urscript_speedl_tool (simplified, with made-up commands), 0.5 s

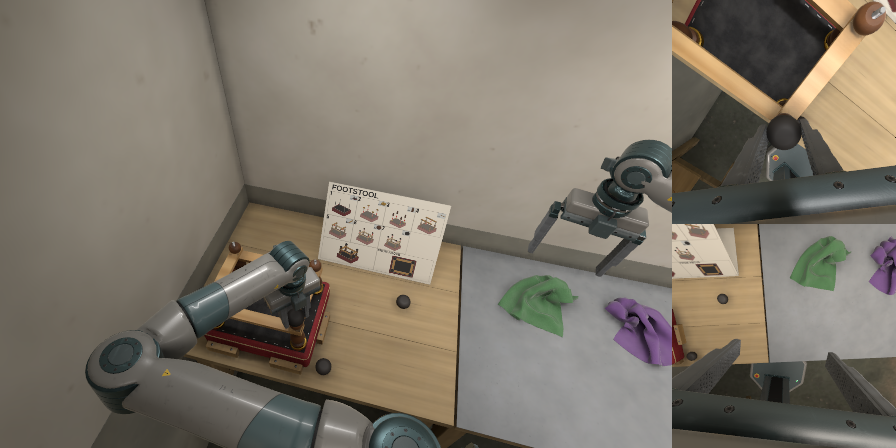R 517 661 472, 0 100 0, 91 0 -42, 128. L -84 923 453, 0 100 0, 85 0 53, 48. Base. Camera 1176, 2 76 64, 100 -3 0

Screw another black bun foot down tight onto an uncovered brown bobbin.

right: speedl(in_tool([0.000, 0.000, 0.000, 0.00, 0.00, 0.00]), a=5)
right: rq_move(0)
left: speedl(in_tool([0.000, 0.000, 0.000, 0.00, 0.00, 1.99]), a=5)
left: rq_move(179)
set_base([0.000, 0.000, 0.000])
